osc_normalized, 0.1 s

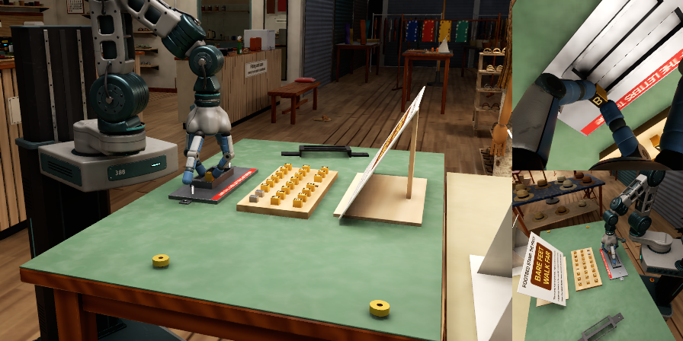R 397 95 52, 0 0 -100, 91 42 0, 15, tips 0 -16 157, 116 0 145, 0 17 158, -116 0 145. Base. Camera 1358 -717 400, -68 69 -27, 71 70 0

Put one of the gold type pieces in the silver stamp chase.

[0.001, -0.005, -0.021, 0.000, 0.000, 0.000, 0.99, 0.000, 0.000, 0.000, 0.000, 0.000, 0.000, 0.000, 0.000, 0.000, 0.000, 0.000, 0.000, 0.000, 0.000, 0.000]
